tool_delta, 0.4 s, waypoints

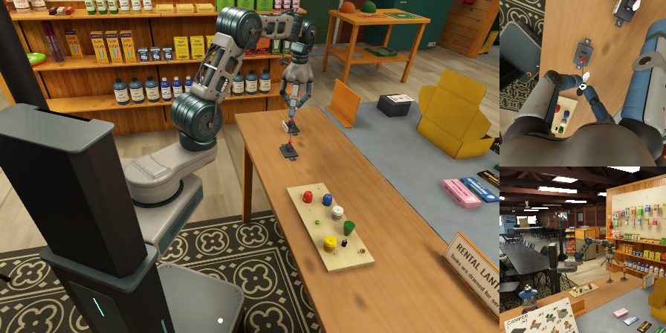R 182 495 1060, 0 100 0, 98 0 -22, 9, tips 0 -14 157, 119 0 142, 0 15 158, -120 0 142. Base. Camera 1505, 1 60 80, 100 -2 0

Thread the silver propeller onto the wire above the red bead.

R500500536500500500491t500502499i500500499m500498499r500500500
